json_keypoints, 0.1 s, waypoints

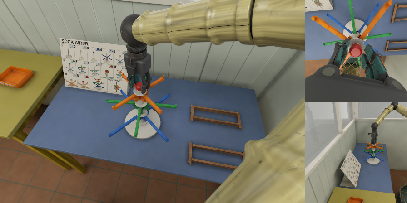R 693 -143 1062, 0 0 -100, -29 -96 0, 44. Camera 273 -302 1552, 58 14 -80, 25 -97 1
{"arm": {"points": [693.4, -143.4, 1182.3, 702.7, -112.6, 1062.3, 684.3, -174.3, 1062.4]}}

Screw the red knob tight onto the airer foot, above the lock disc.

{"arm": {"points": [693.9, -143.1, 1182.3, 682.6, -112.8, 1062.4, 705.2, -173.1, 1062.3]}}
